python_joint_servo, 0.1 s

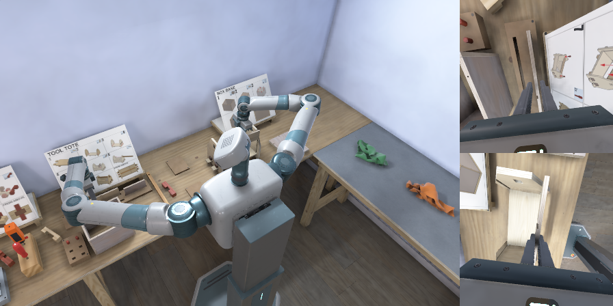R joints 106 63 -109 116 95 -81 -37, 526 -356 1074, 0 4 -100, -100 3 0, 8. L joints 81 51 -92 68 88 -79 -73, 690 488 951, 0 0 -100, 100 1 0, 21. Torso joints 811. Base. Camera -550 476 2342, 57 -40 -71, -55 -83 3
right.servo_j([1.846, 1.099, -1.903, 2.026, 1.662, -1.408, -0.642])
right.gripper.move(0.008)
left.servo_j([1.411, 0.895, -1.613, 1.187, 1.539, -1.373, -1.266])
left.gripper.move(0.021)
torso.move(0.811)
base.move(0.000, 0.000, 0.000)

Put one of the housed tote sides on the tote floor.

right.servo_j([1.839, 1.104, -1.905, 2.030, 1.650, -1.403, -0.642])
right.gripper.move(0.000)
